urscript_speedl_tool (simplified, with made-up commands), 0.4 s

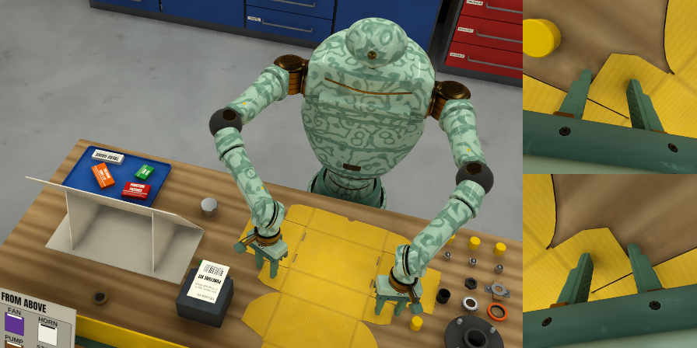R 32 1343 847, 1 99 -16, -72 12 68, 42. L 351 1343 720, -11 99 -10, -99 -11 1, 42. Base. Camera 1359, 1 75 67, 100 -1 0

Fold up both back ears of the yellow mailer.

right: speedl(in_tool([0.003, -0.014, -0.051, 0.00, 0.00, 0.00]), a=5)
right: rq_move(162)
left: speedl(in_tool([0.002, 0.015, -0.051, 0.00, 0.00, 0.00]), a=5)
left: rq_move(162)
set_base([0.000, 0.000, 0.000])
